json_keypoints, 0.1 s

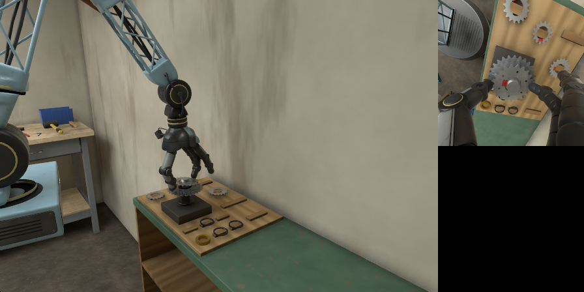R 529 28 136, 7 3 -100, 92 39 7, 72, tips 0 -49 176, 30 100 174, 0 46 175, -30 101 173. Camera 205 -837 505, 45 85 -28, 88 -47 -2
{"arm": {"points": [521.3, 23.9, 255.4, 486.8, 9.7, 132.4, 571.5, 45.6, 139.1], "thumb": [0.0, -49.2, 175.8], "index": [30.3, 100.4, 173.7], "middle": [0.0, 46.3, 175.5], "ring": [-30.3, 100.7, 173.4]}}

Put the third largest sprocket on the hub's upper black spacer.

{"arm": {"points": [512.7, 19.8, 251.4, 493.4, 12.7, 127.0, 563.7, 42.4, 138.4], "thumb": [0.0, -43.7, 175.7], "index": [30.3, 101.1, 173.5], "middle": [0.0, 36.7, 173.8], "ring": [-30.3, 100.3, 173.6]}}
